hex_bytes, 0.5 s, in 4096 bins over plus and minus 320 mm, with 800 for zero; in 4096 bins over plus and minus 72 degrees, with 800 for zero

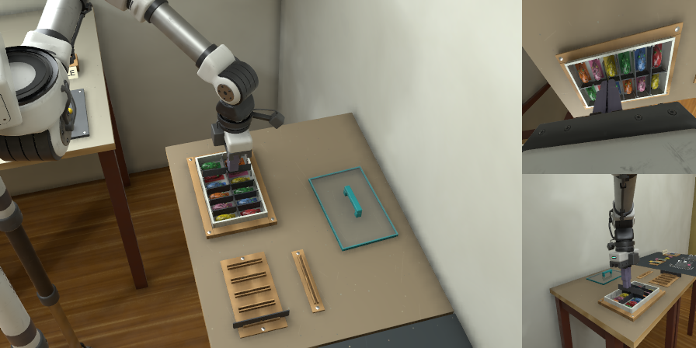R -55 1009 895, -6 100 -2, 26 0 -97, 1. Base. Camera 1071, 0 76 65, 100 0 0

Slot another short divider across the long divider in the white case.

8047E180D800800800FFF800800800
